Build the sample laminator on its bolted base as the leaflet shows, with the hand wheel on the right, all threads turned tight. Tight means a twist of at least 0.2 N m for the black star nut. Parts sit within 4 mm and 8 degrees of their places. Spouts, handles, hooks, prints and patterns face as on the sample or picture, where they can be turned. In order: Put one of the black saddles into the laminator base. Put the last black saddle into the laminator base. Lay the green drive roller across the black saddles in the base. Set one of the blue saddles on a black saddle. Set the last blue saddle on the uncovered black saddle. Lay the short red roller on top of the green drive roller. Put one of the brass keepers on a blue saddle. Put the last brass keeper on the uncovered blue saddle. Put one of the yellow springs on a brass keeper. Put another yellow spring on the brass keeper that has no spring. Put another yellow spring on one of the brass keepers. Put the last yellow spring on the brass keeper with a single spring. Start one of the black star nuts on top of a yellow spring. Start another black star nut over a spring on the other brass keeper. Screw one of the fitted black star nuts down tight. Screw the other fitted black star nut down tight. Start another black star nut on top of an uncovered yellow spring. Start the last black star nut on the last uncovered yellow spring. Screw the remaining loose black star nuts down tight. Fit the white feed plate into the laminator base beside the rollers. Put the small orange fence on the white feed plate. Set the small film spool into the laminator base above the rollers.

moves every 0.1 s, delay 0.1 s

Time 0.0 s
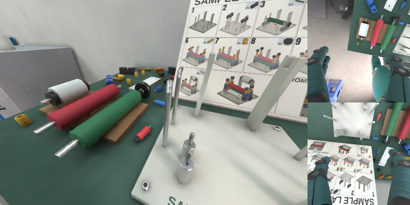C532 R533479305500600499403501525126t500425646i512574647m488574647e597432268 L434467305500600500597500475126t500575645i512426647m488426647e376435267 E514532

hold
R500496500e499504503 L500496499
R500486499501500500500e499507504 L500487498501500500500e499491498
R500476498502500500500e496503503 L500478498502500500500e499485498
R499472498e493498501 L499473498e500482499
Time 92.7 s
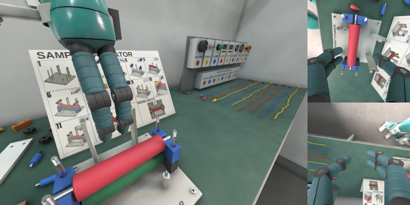C526 R598503295500600500429500429034t500474645i512525647m488525647e630437228 L480524284500600500435500576078t500548646i512453647m488453647e405472278 E500526

L448490514500479500500
L448490515500479501500
L448489515500479501500
L448490514500479500500
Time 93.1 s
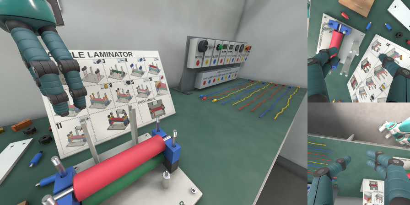C526 R598503295500600500429500429034t500474645i512525647m488525647e630438228 L458519290500600500415500553092t500555646i512446647m488446647e387468265 E500526

L448490514500479500500
L448492514500479501500
L448494514500480501500
L450501514500480500500
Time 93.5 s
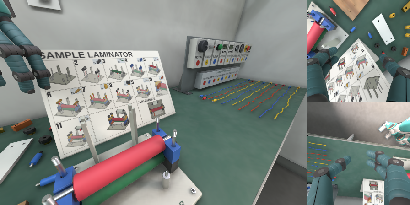C526 R598503295500600500429500429034t500474645i512525647m488525647e630438228 L435515296501600499403501523092t500555646i512446647m488446647e376463251 E500526

L451508513500479500500
L453517512500479501500
L454524512500479501500
L455528512501479500500
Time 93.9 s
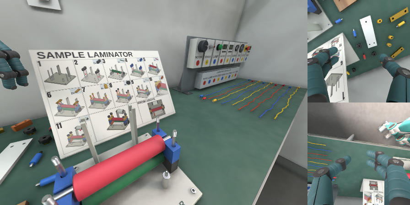C526 R598503295500600500429500429034t500474645i512525647m488525647e630438228 L414518302501600499400501492092t500555646i512446647m488446647e370463242 E500526

L455529512501480500500e495503490
L455529512501480501500
L455528512501479501500
L455528511500479500500
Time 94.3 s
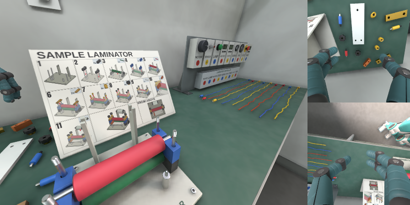C526 R598503295500600500429500429034t500474645i512525647m488525647e630438228 L394531308502600500408501462092t500555646i512446647m488446647e368465238 E500526

L455528511500479500500
L456529511501480501500
L456529511501480501500
L459526511501481501500
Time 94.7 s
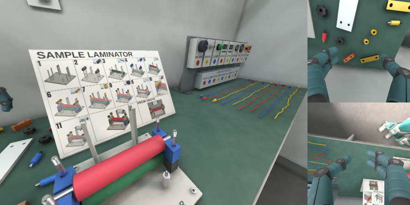C526 R598503295500600500429500429034t500474645i512525647m488525647e630437228 L375543313502600501424502435092t500555646i512446647m488446646e368470240 E500526

L464523510501483501500
L473517506500488501500
L483511504500492500500
L492505502
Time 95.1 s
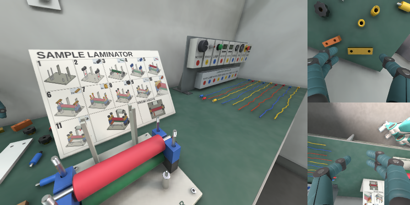C526 R598503295500600500429500429034t500474645i512525647m488525647e630437228 L359553317501600501443502418092t500555646i512446647m488446647e371478245 E500526

hold
L500500500500500501500
hold
hold
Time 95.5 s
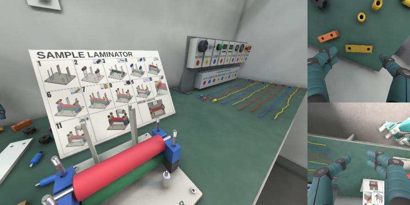C526 R598503295500600500429500429034t500474645i512525647m488525647e630437228 L357554318501600501445502416092t500555646i512446647m488446646e372479246 E500526

L500505501
L500512500501499500500
L501520500
L501524499500500501500t500496500i500502500m500502500
